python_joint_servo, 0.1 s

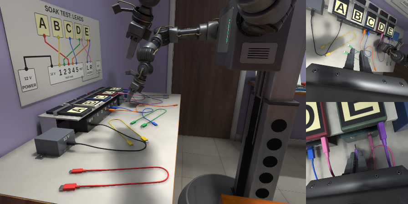R joints 88 9 -118 88 -56 -31 -12, 615 -87 38, 50 0 -87, -1 -100 0, 8. L joints 112 51 -93 129 -71 0 -6, 502 235 304, 39 -28 -87, 0 -95 31, 14. Torso joints 732. Base. Camera 314 873 321, 15 -95 -29, -99 -16 2
right.servo_j([1.533, 0.150, -2.063, 1.538, -0.973, -0.534, -0.201])
right.gripper.move(0.008)
left.servo_j([1.957, 0.897, -1.622, 2.253, -1.241, -0.005, -0.104])
left.gripper.move(0.014)
torso.move(0.732)
base.move(0.000, 0.000, 0.000)

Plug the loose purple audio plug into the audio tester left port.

right.servo_j([1.534, 0.150, -2.062, 1.530, -0.970, -0.528, -0.208])
right.gripper.move(0.000)
left.servo_j([1.957, 0.896, -1.622, 2.252, -1.242, -0.006, -0.103])
